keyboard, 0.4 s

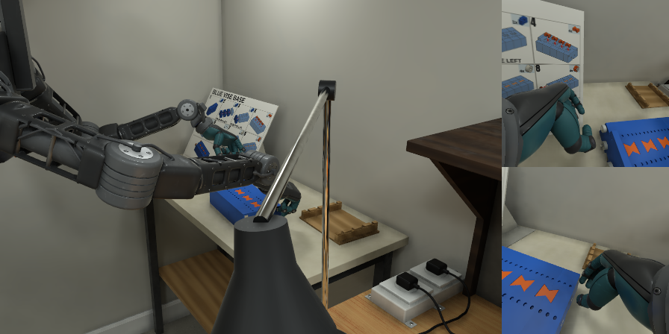R 71 540 1121, -18 93 33, 88 0 47, 20, tips 14 29 125, 24 64 125, 6 64 125, -10 40 66. L -62 493 1404, 25 74 -62, -83 -17 -53, 14, tips 17 -26 106, 17 -68 108, 7 -44 74, -10 -40 66. Base. Camera 595, 0 34 94, 100 0 0

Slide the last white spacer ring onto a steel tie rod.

R> x1 L> a27 f11 w25 i9 q1 j2 x1
